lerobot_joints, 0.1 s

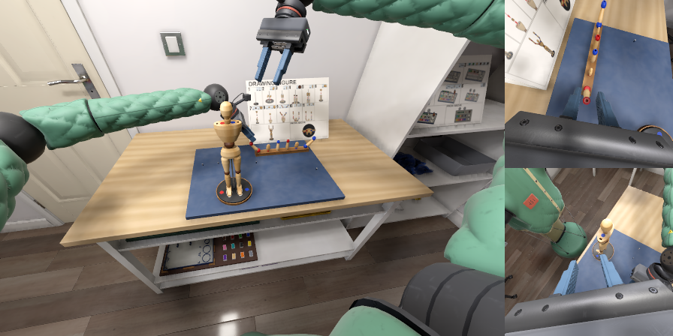R joints 131 56 -108 113 -30 86 -72, 578 -200 379, -34 46 -82, 80 60 0, 41. L joints 93 19 -92 94 -70 55 -30, 756 -211 114, -9 -60 -79, -99 15 0, 28. Torso joints 458. Camera 143 -28 486, 73 -22 -65, -29 -96 0
{"right_j1.pos": 131.5, "right_j2.pos": 56.4, "right_j3.pos": -108.1, "right_j4.pos": 112.7, "right_j5.pos": -30.3, "right_j6.pos": 86.0, "right_j7.pos": -71.7, "right_grip.pos": 37, "left_j1.pos": 93.4, "left_j2.pos": 19.3, "left_j3.pos": -92.3, "left_j4.pos": 93.5, "left_j5.pos": -69.7, "left_j6.pos": 54.6, "left_j7.pos": -30.2, "left_grip.pos": 26, "t1.pos": 458.1}

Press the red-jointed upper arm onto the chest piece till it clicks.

{"right_j1.pos": 131.5, "right_j2.pos": 56.4, "right_j3.pos": -108.1, "right_j4.pos": 112.7, "right_j5.pos": -30.2, "right_j6.pos": 86.0, "right_j7.pos": -71.7, "right_grip.pos": 37, "left_j1.pos": 93.4, "left_j2.pos": 19.4, "left_j3.pos": -92.3, "left_j4.pos": 93.6, "left_j5.pos": -69.7, "left_j6.pos": 54.6, "left_j7.pos": -30.2, "left_grip.pos": 26, "t1.pos": 458.1}
